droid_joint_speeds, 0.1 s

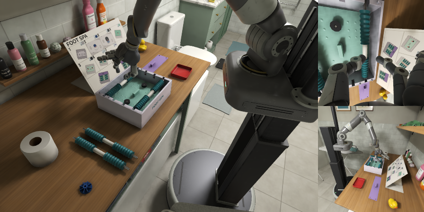R joints -23 45 -38 117 77 22 -66, 624 -106 154, 35 -12 -93, 88 -30 37, 28, tips 0 -27 176, 30 124 157, 0 25 178, -30 125 157. Torso joints 921. Base. Camera 317 683 731, 10 -71 -69, -98 -19 6

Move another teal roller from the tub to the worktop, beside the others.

[0.06, 0.06, 0.07, -0.02, 0.18, -0.04, -0.16, 0.81, 0.000, 0.000, 0.000, 0.000, 0.000, 0.000, 0.000, 0.000, 0.000, 0.000, 0.000, 0.000, 0.006, 0.000, 0.000, 0.00]
